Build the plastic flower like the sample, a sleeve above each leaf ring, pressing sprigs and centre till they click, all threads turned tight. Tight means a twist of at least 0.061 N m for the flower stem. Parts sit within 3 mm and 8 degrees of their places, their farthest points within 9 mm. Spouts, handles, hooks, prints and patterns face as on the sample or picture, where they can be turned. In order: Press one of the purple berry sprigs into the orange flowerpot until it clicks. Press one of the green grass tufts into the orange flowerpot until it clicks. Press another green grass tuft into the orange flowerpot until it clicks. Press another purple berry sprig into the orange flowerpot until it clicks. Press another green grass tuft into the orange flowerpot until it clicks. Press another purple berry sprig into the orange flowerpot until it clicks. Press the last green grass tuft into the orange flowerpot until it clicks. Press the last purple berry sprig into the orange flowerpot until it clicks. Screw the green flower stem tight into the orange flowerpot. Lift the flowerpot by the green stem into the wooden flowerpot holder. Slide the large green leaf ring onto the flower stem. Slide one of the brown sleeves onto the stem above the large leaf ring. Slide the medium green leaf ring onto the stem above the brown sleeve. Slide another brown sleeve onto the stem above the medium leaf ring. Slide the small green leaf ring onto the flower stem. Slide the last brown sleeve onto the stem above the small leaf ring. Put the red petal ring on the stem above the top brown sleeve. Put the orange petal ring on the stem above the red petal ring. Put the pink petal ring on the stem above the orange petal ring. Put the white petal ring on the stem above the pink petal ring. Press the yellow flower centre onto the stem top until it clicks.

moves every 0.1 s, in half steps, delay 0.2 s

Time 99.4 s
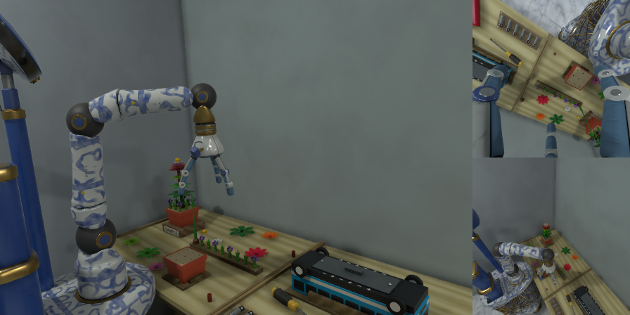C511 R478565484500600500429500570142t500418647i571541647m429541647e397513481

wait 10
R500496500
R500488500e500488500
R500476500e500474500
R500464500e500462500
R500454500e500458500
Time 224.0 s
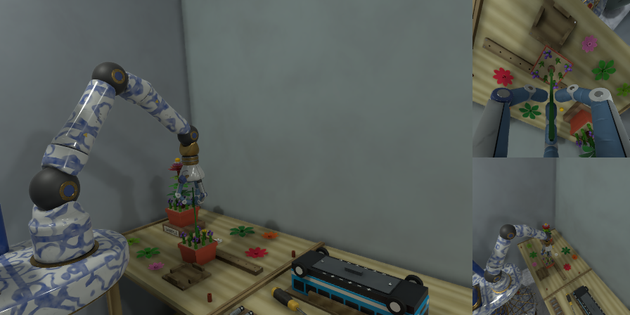C511 R455597546500600500414500550013t500486632i512508632m487507632e413485496

R500500500500392500500t500504500i496498500m504498500
R500500500500400500500t500504500i496498500m504498500e516502489
R500500500500436500500t500499500i499500500m504498500
Rt500503498i495497496m505497497
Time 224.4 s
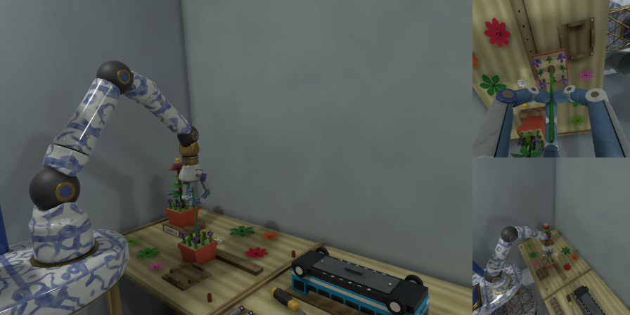C511 R456597545500600500406500466003t500491632i508505633m491505633e418485493

Rt500511492i485491487m514492487
R500500500500500500500t500518485i477486476m522488476
R500496500t500519483i476485473m524487473
R500492500m524487474
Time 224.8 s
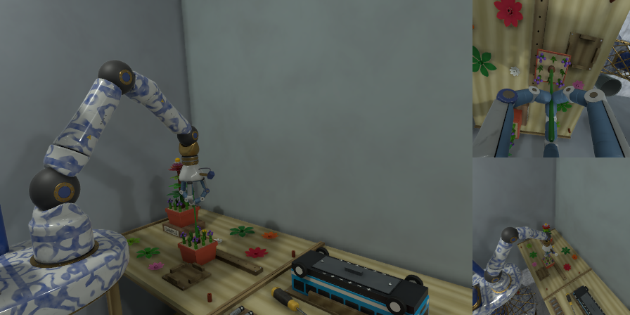C511 R455597545500600500410500456000t500492632i507505632m493504632e418485492

R500484500t500518484
R500478500
R500474500
R500468500
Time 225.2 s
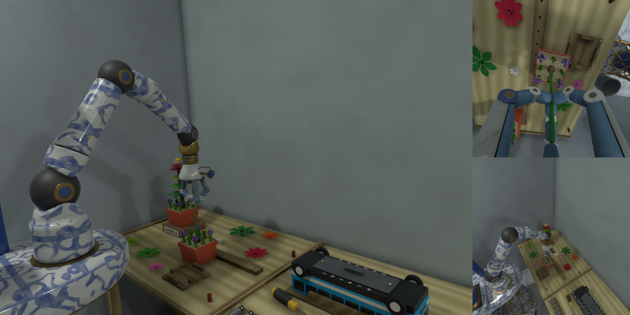C511 R455595545500600500410500456000t500492632i507505632m493504632e417485492

R500468498
R500474498
R500480500
R500486500
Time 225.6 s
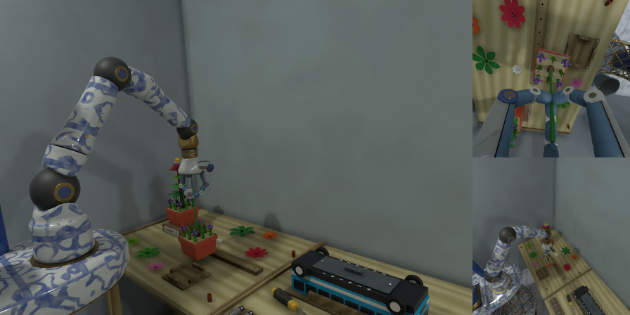C511 R455589545500600500410500456000t500492632i507505632m492504632e416483490

R500492500
R500494500
hold
hold
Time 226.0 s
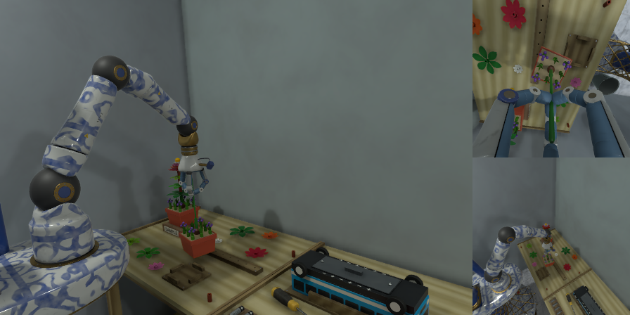C511 R456588546500600500410500456000t500492632i506505632m492503632e416482489

hold
hold
hold
hold
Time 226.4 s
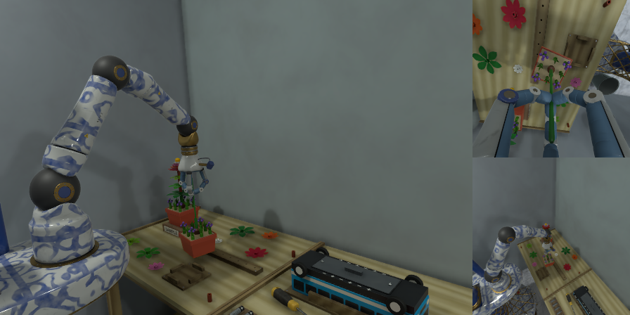C511 R456588546500600500410500456000t500492632i506505632m492503632e416482489

Ri478484474m525488473
R500496498
R499496494
R497494486500498502500
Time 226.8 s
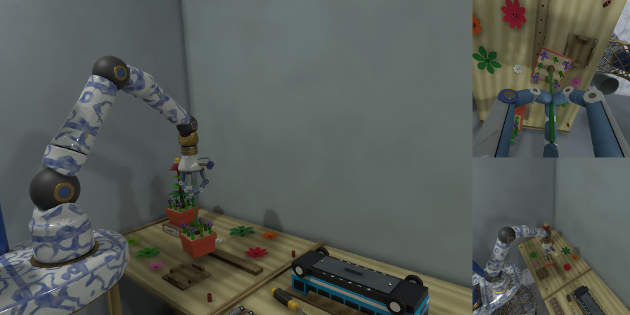C511 R456588545500600500410500456000t500492632i506505632m492503632e416482489

R494494477500496502500
R491494465500492500500
R489492453500490500500
R488494445500490502500
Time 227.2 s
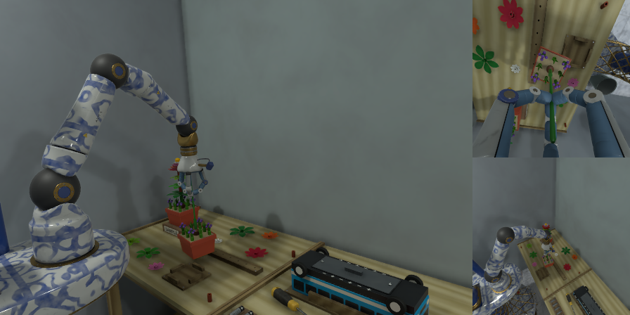C511 R454588541499600500412499453000t500492632i506505632m492503632e414480486

R487496439498490502500
R484498438498488502500
R485498440500488502500
R485500444500490502500
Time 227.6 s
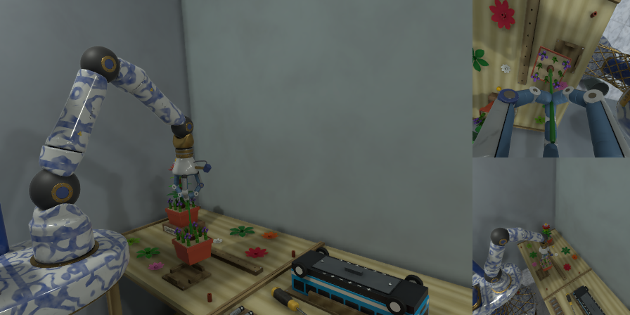C511 R452588529498600500416498446000t500492632i506505632m492503632e411476479

R489502451498490500500
R493502461498492500500i478483474m525489473
R494500471500494500500
R496500478500496500500
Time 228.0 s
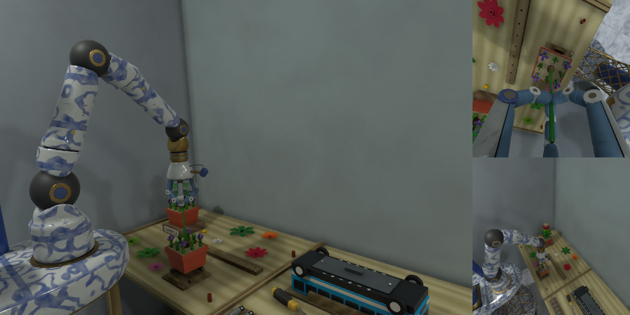C511 R449589518498600500420498440000t500492632i506505632m492503632e408474473

R496500489
R499498494
R500496498
hold
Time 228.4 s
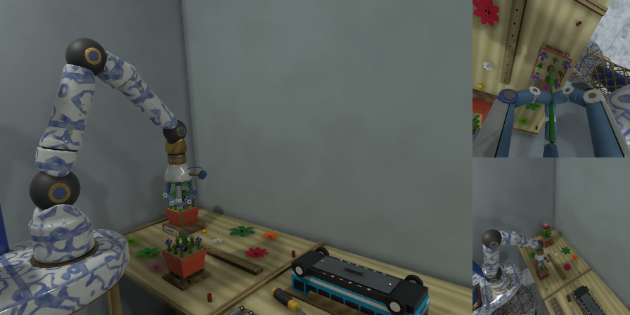C511 R449589515498600500421498439000t500492632i506505632m492503632e407473472

hold
hold
R498498500
R496500501500502502500
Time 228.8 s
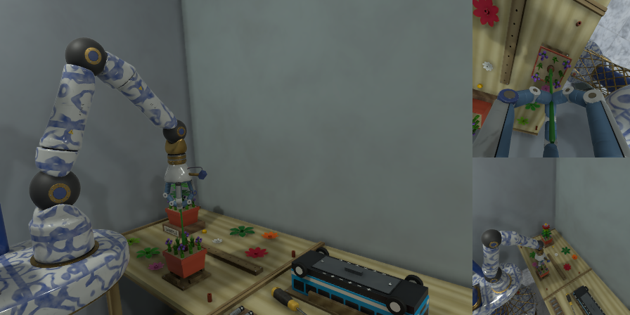C511 R449589515498600499421498439000t500492632i506505632m492503632e407473472

R498502500
R500502500i479482474m526490473
R500504500
R500506498
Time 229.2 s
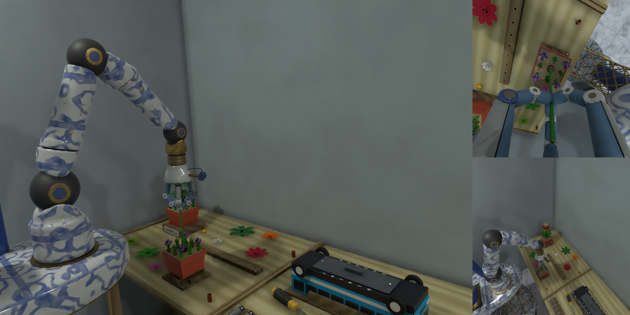C511 R448590515497600500420497440000t500492632i507505632m492503632e408473472

R500506498
R500504500
R498504500
R500506500
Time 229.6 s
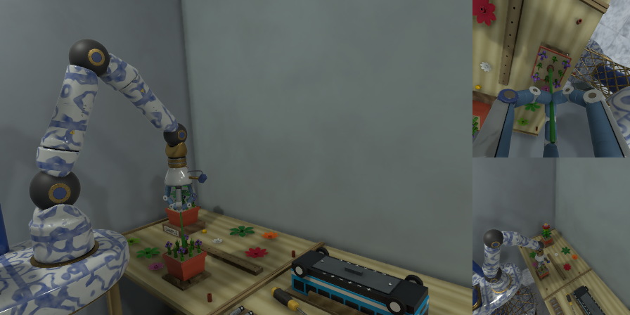C511 R448592515497600500420497440000t500492632i507505632m492503632e409474473

R500506498
R500502500
R500500500
hold
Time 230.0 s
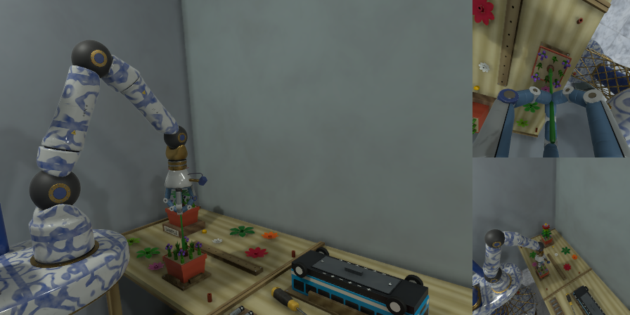C511 R448594515497600500420497440000t500492632i507505632m492503632e410474474

hold
hold
hold
R498498500501514496500
R498498500501534494500
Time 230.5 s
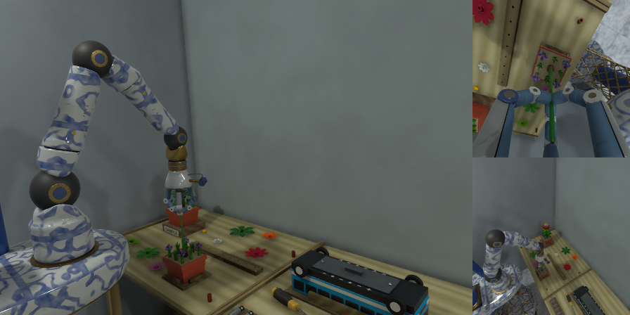C511 R449595515497600500420498440000t500492632i507505632m492503632e410474474

R498496500499566496500
R500496500500596498500
R500496500500610500500m526491472
R500496498500612500500
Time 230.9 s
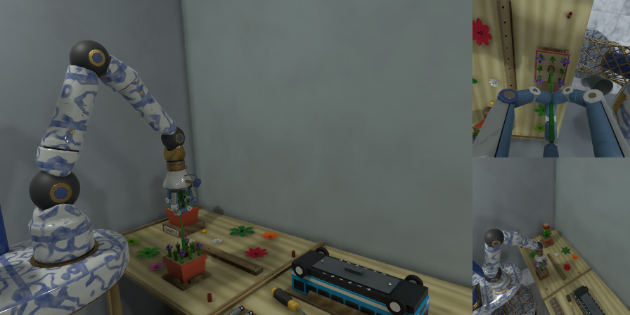C511 R448595515500600500400500491000t500492632i507505632m492503632e408474475

R500496500500614500500
R500496500500612500500
R500496500500614500500
R502496500500612500500
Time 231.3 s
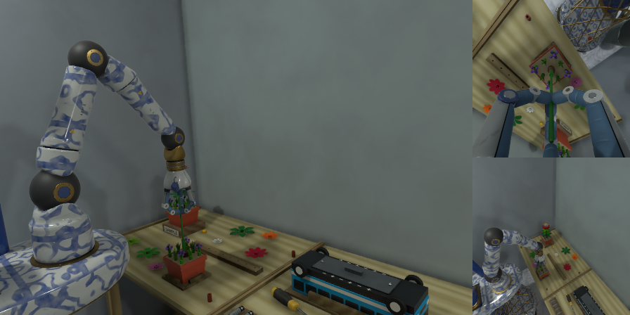C511 R448595515500600500419500559000t500492632i507505632m492504632e406474477

R500496500500612500500
R500496500500614500500
R500496498500612500500i480481474
R500496498500612500500
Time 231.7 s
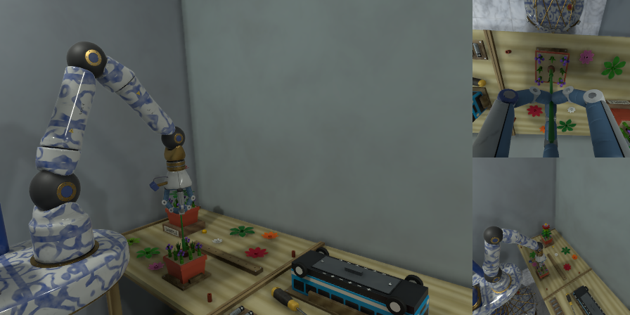C511 R448595515500600500490500599000t500492632i507505632m493504632e404474479

R500496500500612500500
R500496500500612500500
R500498500500614500500i476483473m523489474
R500498498500614500500
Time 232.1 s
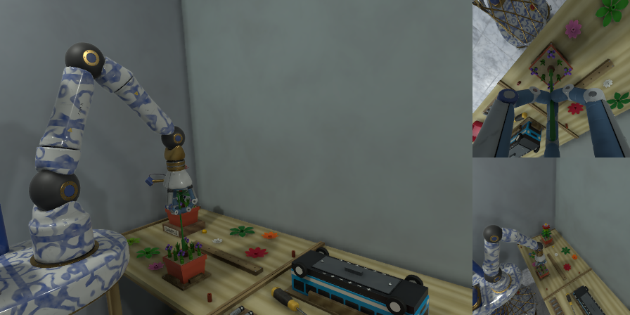C511 R448595515500600500566500575001t500492632i510502633m496506631e402474481

R500498500500612498500i475485473m520487475
R500498500500612498500e482504522
R500498500500614500500i473486472
R500498500502614500500
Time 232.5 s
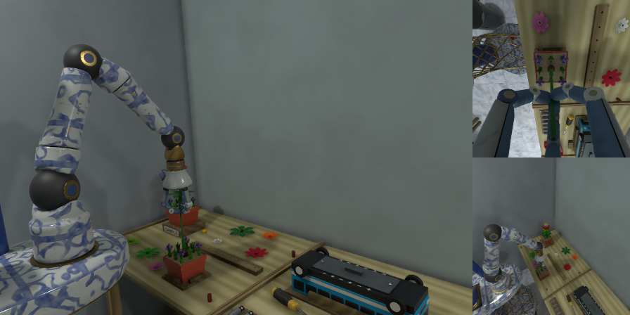C511 R448594515500600500600500502002t500492632i512501633m498507631e399475484

R500498500500614500500t500519482i472488471m518485476
R500498500500614500500
R500498500500614500500
R500498498500614500500i470491471m516482477
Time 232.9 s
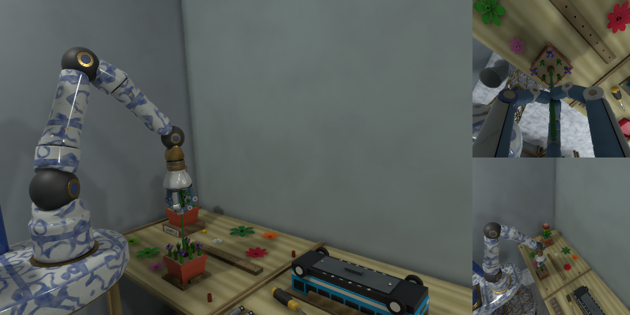C511 R448595515500600500569500428003t500492632i512499633m499509631e396476488

R500496500500612500500t500518486i473494475m515476477e473514531
R500496500500614498500t500518485
R500496500500612498500m511476479
R500496498500604498500t500519484i474495474m510476480
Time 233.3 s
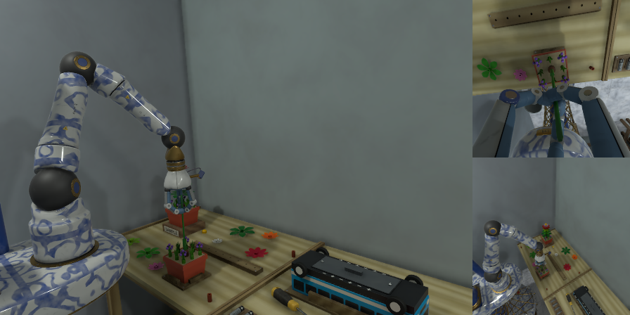C511 R448595516500600500492500400001t500496630i507494630m506511628e391479495

R502498498500566498500i474495474m511479479
R500500500500526500500t500518485i475494475m511480480
R500500500t500505495i481502485m503487489
Rt500490504i491509494m490495501
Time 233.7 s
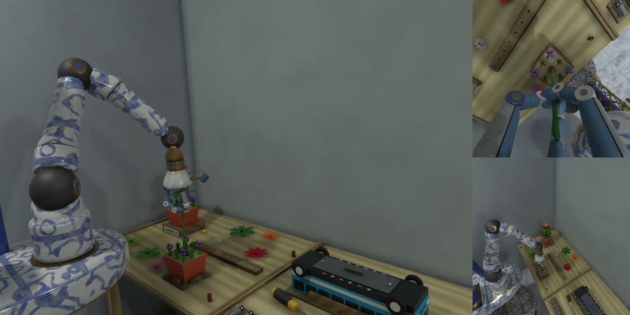C511 R448595516500600500445500417006t500505625i509489630m512506624e387481499

Rt500481508i503515501m478502508
Rt500480508i509519506m476504509
Rt500481508i509521506m477504509
Rt500491503m483502505
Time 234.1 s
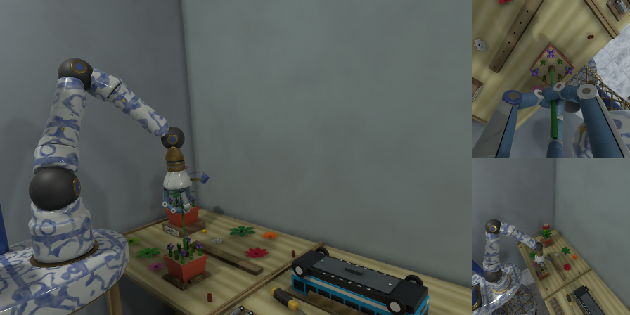C511 R448595516500600500445500417003t500492630i511496630m497509629e387481499

Rt500499500i501505501m494499501
Ri498500500m501498500
Rm504498499
Rt500501500
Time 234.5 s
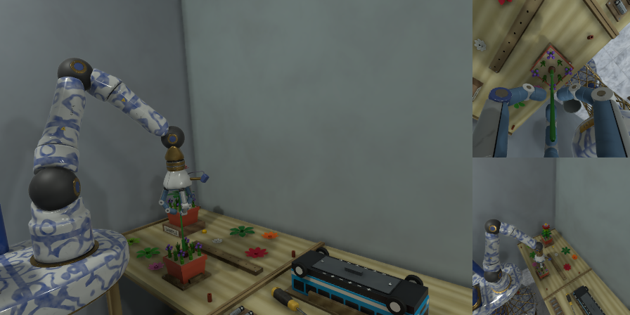C511 R448595515500600500445500417018t500484633i514509633m484509633e387481499

hold
hold
R500492500t500497500i503501500m498501500
R500480500
R500462500i502501500
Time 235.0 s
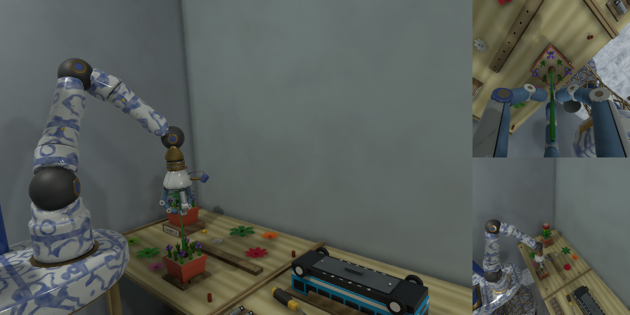C511 R448594516500600500445500417016t500484633i513508633m486508633e387481499

R500448500
R500438500
R500436500
R500448500
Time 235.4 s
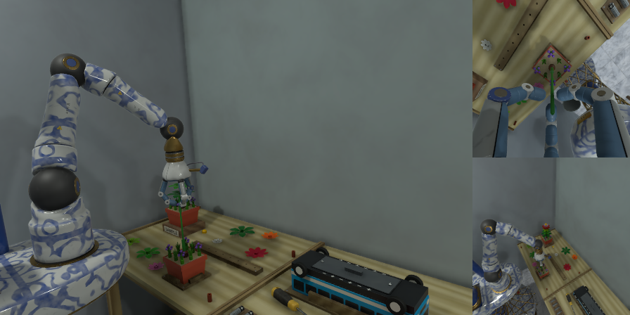C511 R448584515500600500445500417020t500482633i515509633m485509633e384477492

R500462500
R500478500
R500490500
R500496500
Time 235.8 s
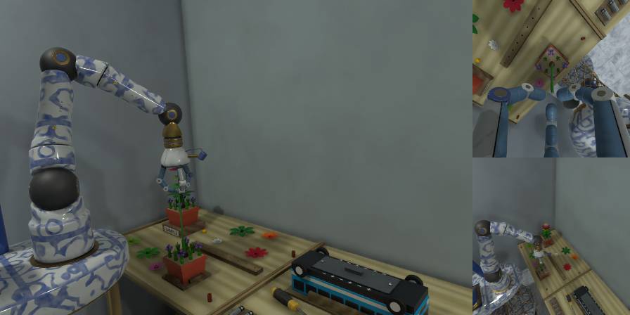C511 R448576515500600500445500417020t500482633i515509633m485509633e382475487

hold
hold
hold
B502502502
B508507507
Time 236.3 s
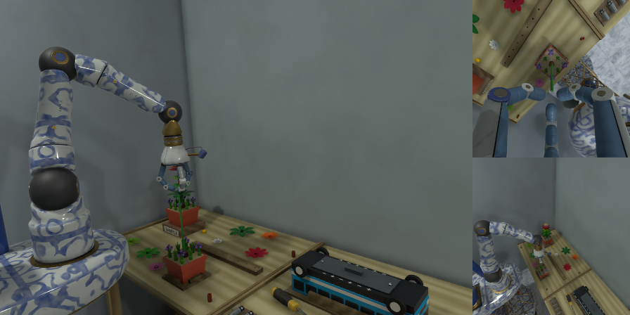C511 R448575515500600500445500417020t500482633i515509633m485509633e382475487

B517515515
B526522523
B533528529
B537533533
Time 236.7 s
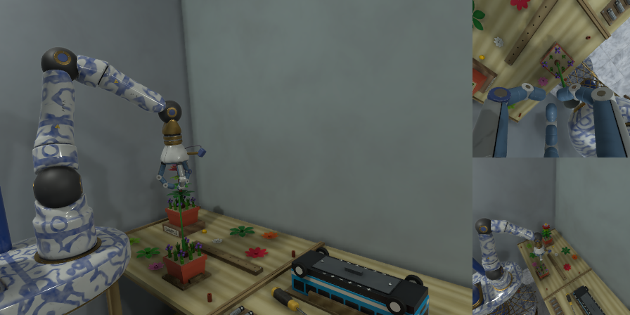C511 R446575527500600500448500414020t500482633i515509633m485509633e381475496

B540536536
B540536536
B539534534
B535530531
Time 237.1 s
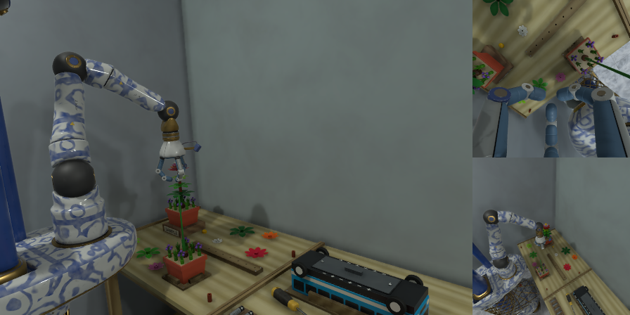C511 R438575556500600500457500410020t500482633i515509633m485509633e376475518

B529525526
B521519519
B513511511
hold
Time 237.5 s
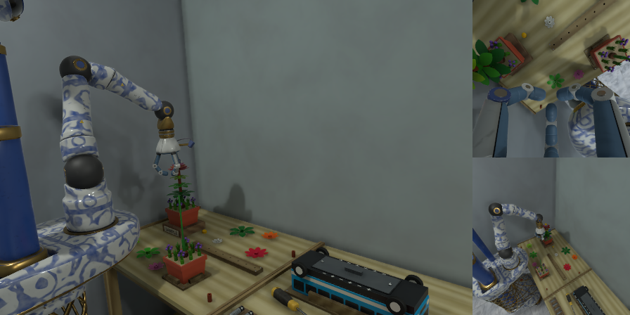C511 R430575577500600500464500407020t500482633i515509633m485509633e371475535

hold
hold
hold
hold
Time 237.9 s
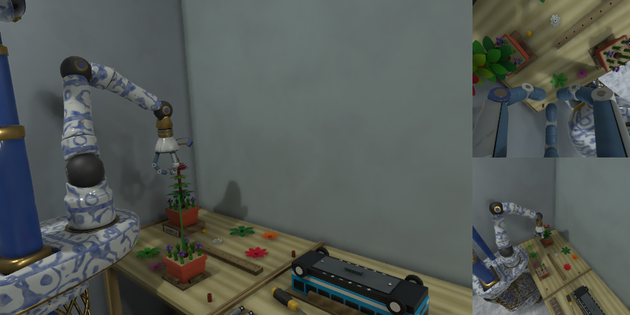C511 R429575579500600500465500406020t500482633i515509633m485509633e371475536

hold
R504498501500498500500t500501500i499500500m501499500
R513498506500494500500
R530510511500488500500
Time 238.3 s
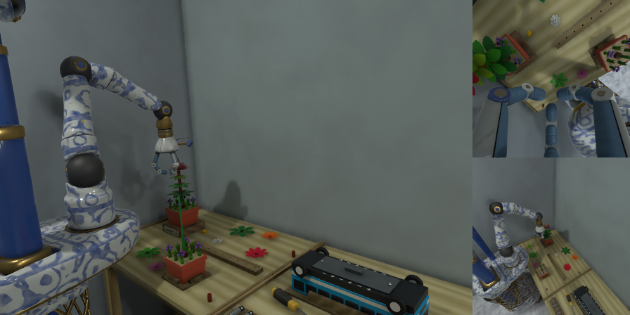C511 R429575579500600500465500406020t500482633i515509633m485509633e371475537

R546526516500482500500
R561544521500476500500
R570554524500472500500
R576562524500470500500
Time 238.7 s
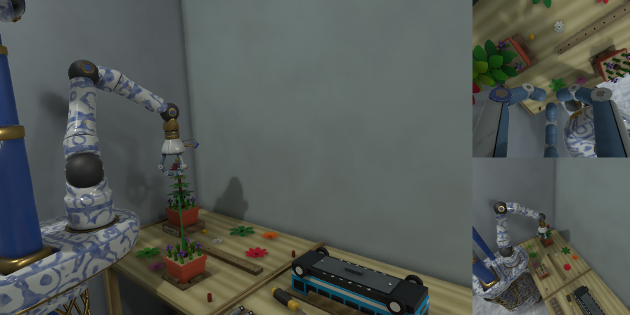C511 R438580582500600500477500403018t500483633i515509633m485508633e377479546

R576566526502468498500
R576568526502468498500
R576568526502468498500
R574570525502468500500
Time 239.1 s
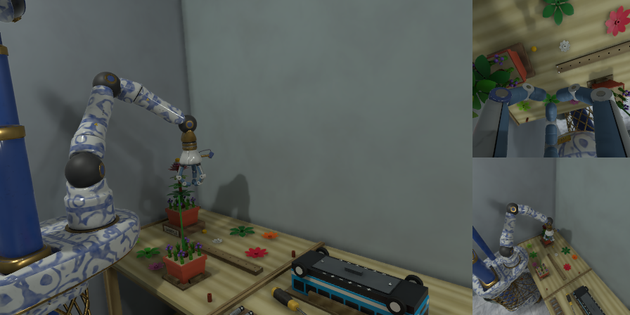C511 R454594588500600499500499400018t500483633i515509633m486508633e391490560

R574570525502470500500
R574572527502470500500
R574572527502470498500
R572572525502470498500
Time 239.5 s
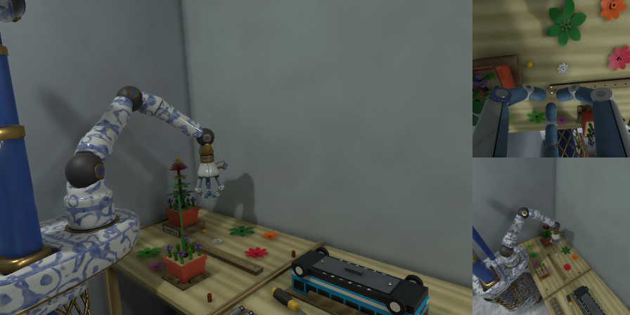C511 R470609594499600499522500403018t500483633i515509633m486508633e407503568

R570572525502470498500
R570574525502470500500
R568574526502472500500
R561572523502474498500
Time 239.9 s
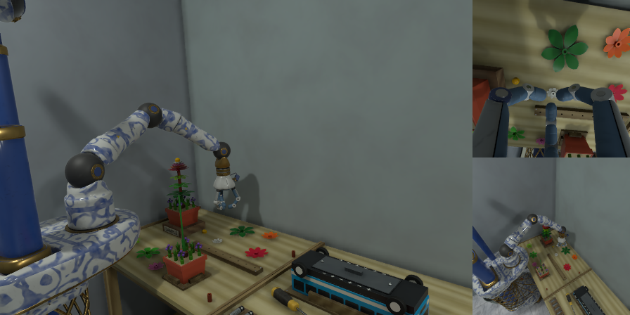C511 R485625599499600499543500410018t500483633i515509633m486508633e422521571

R550564519502478498500
R535550514502484498500
R520536508502490498500
R509522506
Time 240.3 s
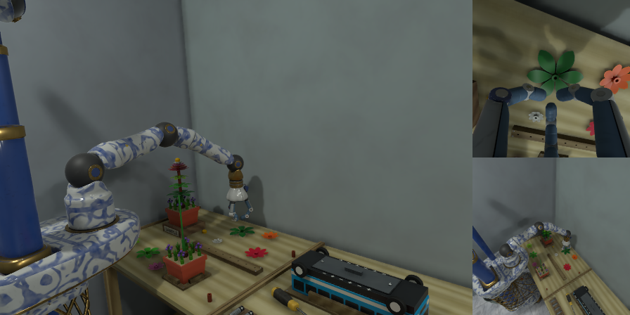C511 R496639603499600499557500418018t500483633i515509633m486508633e433538570

R503510504
R500504502
hold
hold
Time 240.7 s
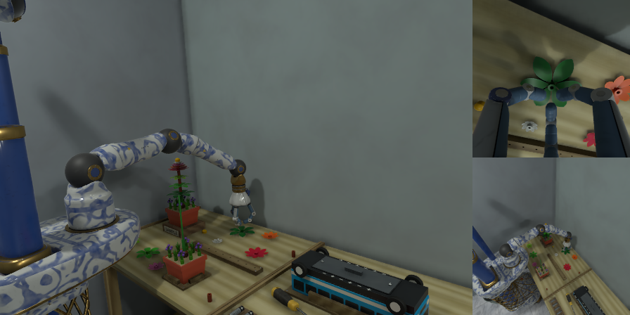C511 R497642604500600500558500419018t500483633i515509633m486508633e434541569

hold
R500512500
R500526500
R500534500502500502500
R500534500
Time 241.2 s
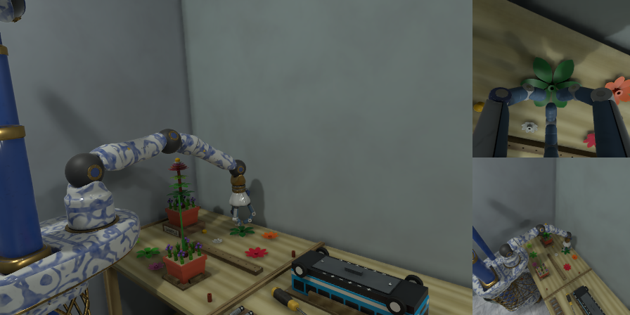C511 R497644604500600500558500418018t500483633i515509633m486508633e435543569

R500526500500500500500
R500516500t500503500i498498500m503499500
R500506500t500505500i496497500m505497500
R500504498t500505500i496497500
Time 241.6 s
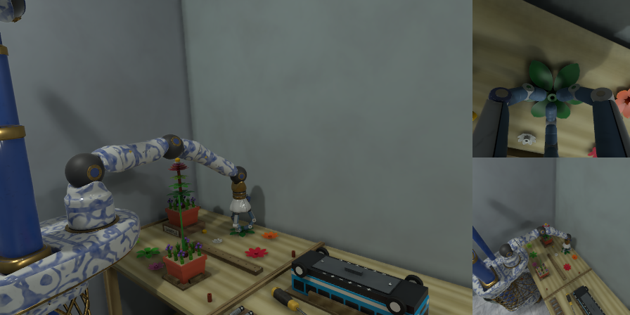C511 R497650604499600500558501418018t500483633i515509633m486508633e436548569

Rt500505500i500500499m500500499
Rt500501498i496498497m504499497
Rt500505495i491495493m509495493
Rt500508494i486492490m514492490
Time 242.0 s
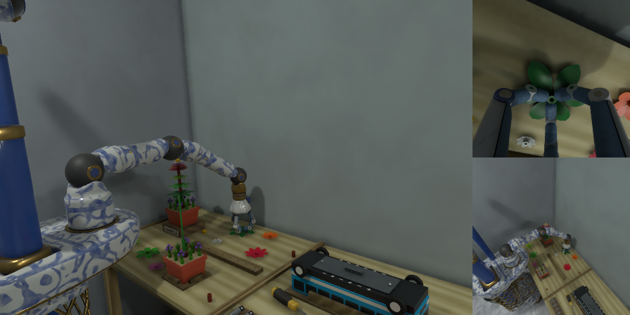C511 R497650604499600500558501418012t500488633i513508633m487507633e436548569

R500498500t500509494i485492490m515492490
R500488500
R500476498
R499452496m514493489e487464507
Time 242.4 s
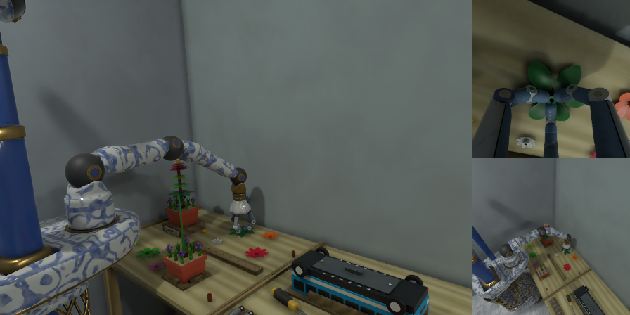C511 R497650604499600500558501418010t500488632i512506632m489506632e436547569

R499430494500502500500
R493412485
R487402474500502500500
R479398463500504500500
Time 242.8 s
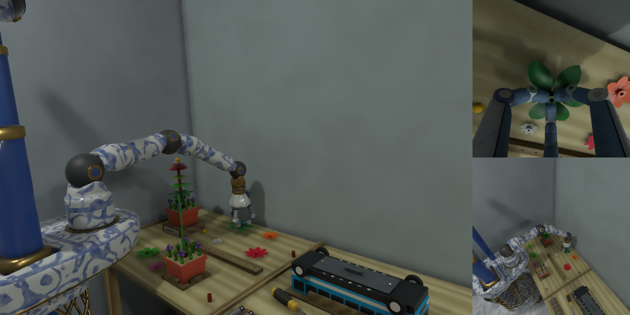C511 R496639603499600500557501418010t500488632i512506632m489506632e432536570

R473402454
R469408445498506502500
R466412437498506502500
R463420432498506500500
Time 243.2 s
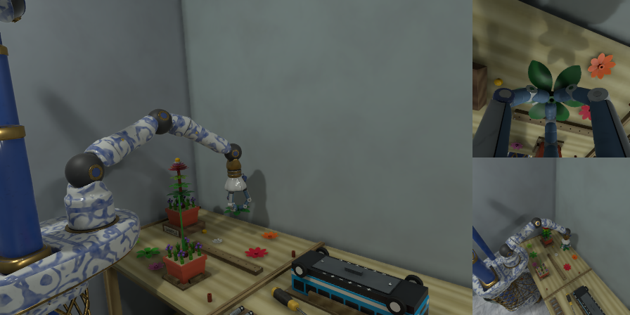C511 R492618595500600501556501417010t500488632i512506632m489506632e425514566

R460424426498508500500
R457428423498508502500
R457432421498508502500
R456436419498508502500
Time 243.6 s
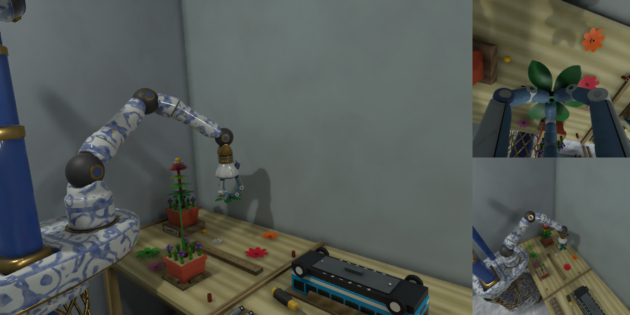C511 R484601580500600501551501414010t500488632i512506632m489506632e415496558

R453442415496508503500e452442452
R451446414496508501500
R451450414498508500500
R450452410498508502500
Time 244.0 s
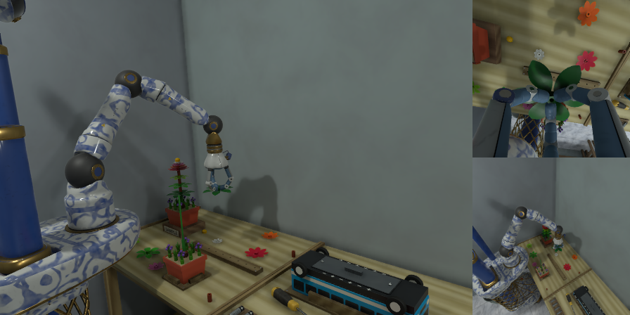C511 R474588562500600501546501411010t500488632i512506632m489506632e405483546

R450456408498508502500
R448460408498508502500
R448464408498510502500
R448470408496510503500
